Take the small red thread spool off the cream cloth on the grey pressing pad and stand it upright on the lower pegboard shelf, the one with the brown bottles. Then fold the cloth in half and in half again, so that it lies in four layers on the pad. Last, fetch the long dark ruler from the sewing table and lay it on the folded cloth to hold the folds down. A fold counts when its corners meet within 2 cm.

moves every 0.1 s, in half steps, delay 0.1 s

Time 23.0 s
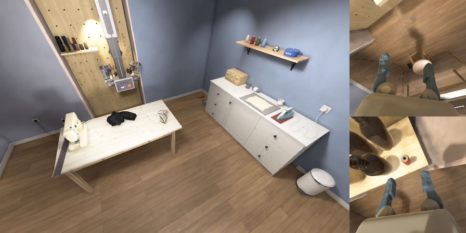C542 R291792920484585550595500530054e343732854 L202788846500600500596500471072e210720786

R488486428488474488500
R474492440484468486505
R464496448482462484500
R462496452482460484503
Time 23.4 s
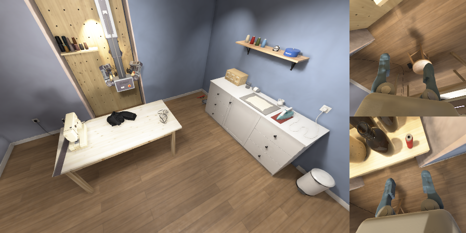C542 R289790909483589543590496543059e344728852 L202788846500600500596500471072e210720786

R460496454482460482500
R462498454482460482503
R462498454482460482500
R462498456482460484500
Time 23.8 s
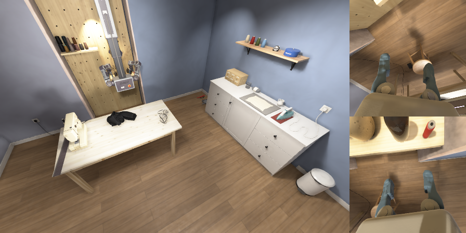C542 R283789901484594531578493562065e337726850 L202788846500600500596500471072e210720786

R462498456482460484500
R462498456482460484505
R462498454482460484500
R462498454482460484503
